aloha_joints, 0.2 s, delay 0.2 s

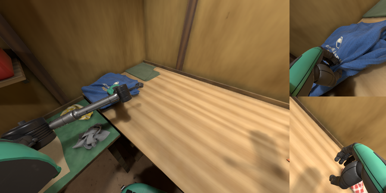R joints 94 106 -82 127 65 -50 39, 459 -420 993, 20 -3 -98, 97 -13 20, 38, tips 15 20 124, 21 73 125, 4 73 125, -13 74 122, -28 76 110. L joints 42 52 -46 115 1 -103 89, 530 336 874, 21 28 -94, -57 -75 -35, 4, tips 16 -46 120, 20 -65 126, 4 -65 125, -13 -62 122, -28 -61 109. Torso joints 226. Base. Head 17 34. Camera 147 26 1283, 70 24 -67, 29 -96 -4
[0.729, 0.902, -0.796, 2.001, 0.022, -1.796, 1.545, 0.04, 0.016, -0.046, 0.120, 0.020, -0.065, 0.126, 0.004, -0.065, 0.125, -0.013, -0.062, 0.122, -0.028, -0.061, 0.109, 1.633, 1.848, -1.433, 2.225, 1.129, -0.881, 0.682, 0.39, 0.015, 0.020, 0.124, 0.021, 0.073, 0.125, 0.004, 0.073, 0.125, -0.013, 0.074, 0.122, -0.028, 0.076, 0.110, 0.226, 0.000, 0.000, 0.000, 0.300, 0.600]

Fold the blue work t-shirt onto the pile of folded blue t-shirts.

[0.728, 0.896, -0.799, 2.000, 0.023, -1.801, 1.546, 0.00, 0.019, -0.067, 0.109, 0.020, -0.042, 0.118, 0.005, -0.054, 0.122, -0.012, -0.057, 0.120, -0.027, -0.059, 0.109, 1.634, 1.846, -1.433, 2.224, 1.129, -0.882, 0.683, 0.39, 0.015, 0.020, 0.124, 0.021, 0.073, 0.125, 0.004, 0.073, 0.125, -0.013, 0.074, 0.122, -0.028, 0.076, 0.110, 0.226, 0.000, 0.000, 0.000, 0.300, 0.600]
